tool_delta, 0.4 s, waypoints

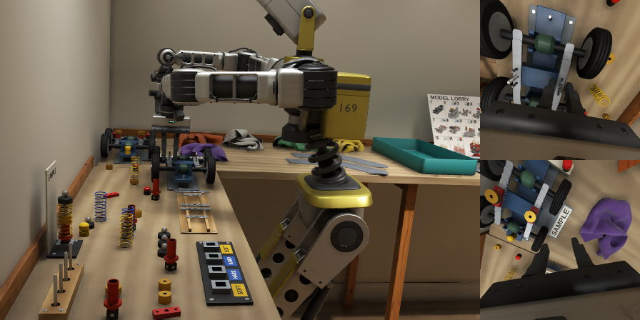R -252 234 1758, 0 100 0, 63 0 77, 44. L -190 311 1463, 0 100 0, -99 0 -15, 21. Base. Camera 384, 1 21 98, 100 -7 0

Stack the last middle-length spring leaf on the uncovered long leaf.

R500500500 L523493466500500519500 B500500500
